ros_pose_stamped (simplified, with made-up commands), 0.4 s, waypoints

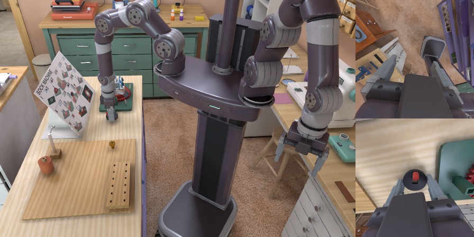R 120 -507 852, 0 0 -100, -75 -66 0, 62. L 273 387 1154, 0 0 -100, 0 -100 0, 94. Base. Camera 924 372 1738, -68 -40 -62, -53 85 3
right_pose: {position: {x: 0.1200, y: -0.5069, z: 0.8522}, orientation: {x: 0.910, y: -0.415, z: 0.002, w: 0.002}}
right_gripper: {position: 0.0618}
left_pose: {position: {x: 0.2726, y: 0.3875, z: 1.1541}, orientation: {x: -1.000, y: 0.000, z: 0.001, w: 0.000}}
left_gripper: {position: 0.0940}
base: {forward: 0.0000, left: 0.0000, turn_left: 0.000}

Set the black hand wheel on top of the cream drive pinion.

right_pose: {position: {x: 0.0856, y: -0.5322, z: 0.9416}, orientation: {x: 0.867, y: -0.498, z: 0.001, w: 0.000}}
right_gripper: {position: 0.0518}
left_pose: {position: {x: 0.2725, y: 0.3883, z: 1.1539}, orientation: {x: -1.000, y: 0.000, z: 0.000, w: -0.001}}
